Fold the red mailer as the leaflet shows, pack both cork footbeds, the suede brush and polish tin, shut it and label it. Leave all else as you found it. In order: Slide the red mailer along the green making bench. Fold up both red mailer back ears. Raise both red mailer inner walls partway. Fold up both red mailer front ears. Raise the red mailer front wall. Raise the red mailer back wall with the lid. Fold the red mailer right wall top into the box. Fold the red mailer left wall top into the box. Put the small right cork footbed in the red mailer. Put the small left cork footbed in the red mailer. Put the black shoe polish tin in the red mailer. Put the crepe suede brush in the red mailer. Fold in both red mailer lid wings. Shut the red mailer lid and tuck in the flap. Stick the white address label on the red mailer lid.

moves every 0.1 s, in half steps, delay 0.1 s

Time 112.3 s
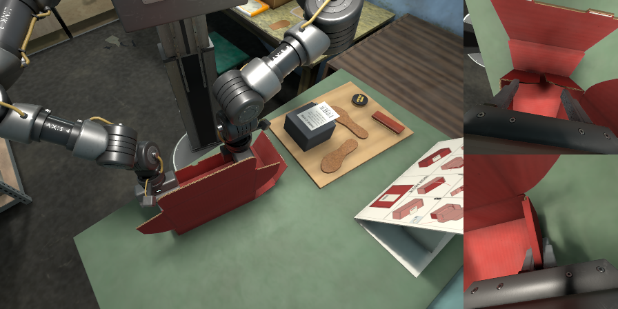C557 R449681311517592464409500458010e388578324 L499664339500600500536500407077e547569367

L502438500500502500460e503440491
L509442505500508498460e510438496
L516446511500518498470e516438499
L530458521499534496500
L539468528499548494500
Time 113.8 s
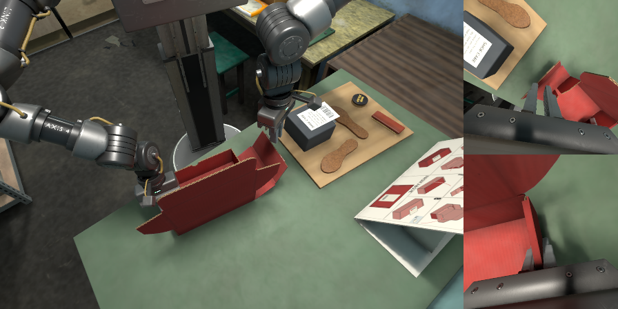C557 R449681311517592464409500458010e388578324 L528645351507599491436497423013e574546377

L541534505497558494500
L529548501499556494500
L512558498499542494500
L502560498499524496500
L496560499
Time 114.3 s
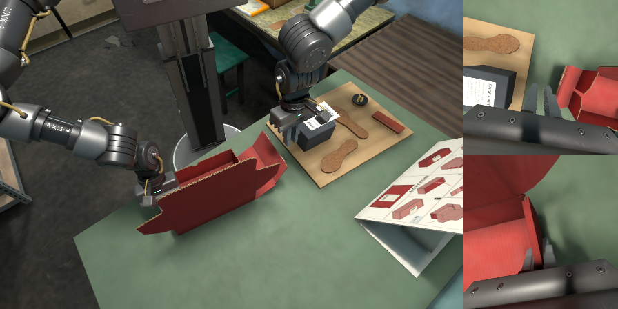C557 R449681311517592464409500458010e388578324 L536654352506599486410500456013e578553380

L498554498
L498538498498500500500
L498520498
hold
hold
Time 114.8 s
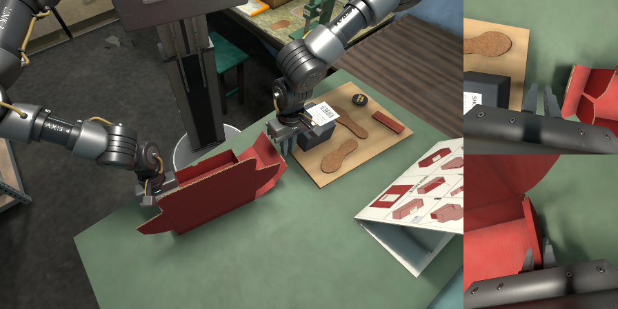C557 R449681311517592464409500458010e388578324 L535664351506599485409500459013e577560380

hold
L482490487495500497508e479486483
L463478476489500494518
L446468469484500491500
L440464468485500493515
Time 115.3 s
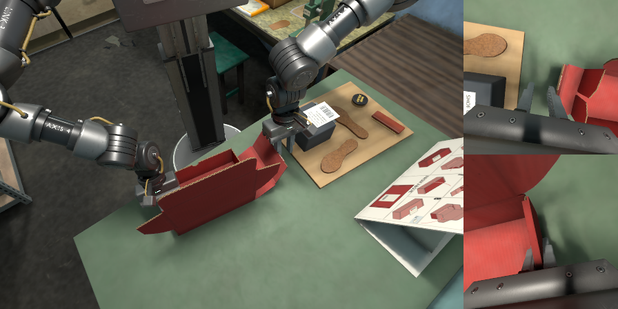C557 R449681311517592464409500458010e388578324 L530660348509597479409500458031e571557375

L433466465486500492500
L431468463486500492508
L428476462486500492500
L433486463485500494504
L437496466485500494500
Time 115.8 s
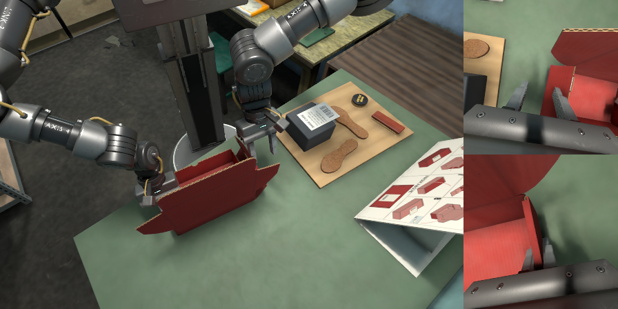C557 R449681310517592464409500458010e388578324 L513654340515593468409500458053e553555367

L444506469487500494504
L451518474491502495500
L457528477496502499505e448520491
L464538482e459528495
L473542486500500500500
